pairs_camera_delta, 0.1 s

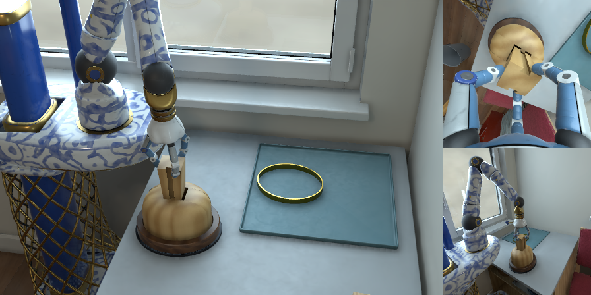R -129 41 1483, 5 79 61, 98 7 -17, 54, tips 0 -32 145, 32 18 146, -32 19 146. Base. Camera 1112, -2 -82 -57

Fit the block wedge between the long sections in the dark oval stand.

position x=+0 y=+1 z=+3 rotation rx=-1.9 ry=-0.2 rz=+0.4 grip=-15 thumb thumb_x=+0 thumb_y=+8 thumb_z=-2 index index_x=-27 index_y=-8 index_z=-10 middle middle_x=+28 middle_y=-8 middle_z=-10 | base forward=+0 left=+0 turn_left=+0.0
